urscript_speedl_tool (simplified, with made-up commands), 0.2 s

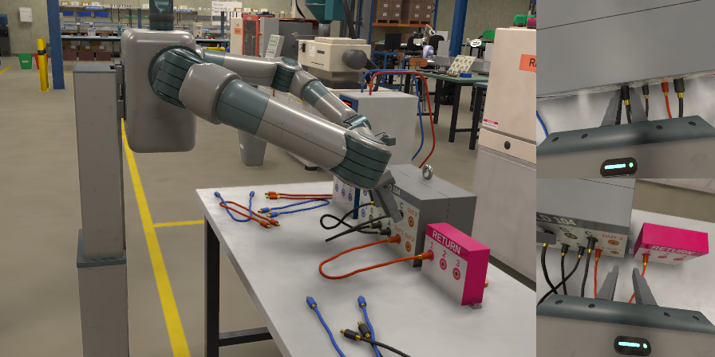R 367 518 1444, 48 87 15, 29 0 -96, 32. L 369 558 1676, 34 93 10, 29 0 -96, 17. Base. Camera 1544, 1 28 96, 100 -3 0

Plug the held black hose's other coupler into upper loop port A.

right: speedl(in_tool([-0.048, 0.063, -0.005, 0.19, -0.01, -0.32]), a=5)
right: rq_move(191)
left: speedl(in_tool([0.007, 0.000, 0.005, 0.00, 0.00, 0.00]), a=5)
left: rq_move(191)
set_base([0.000, 0.000, 0.00])
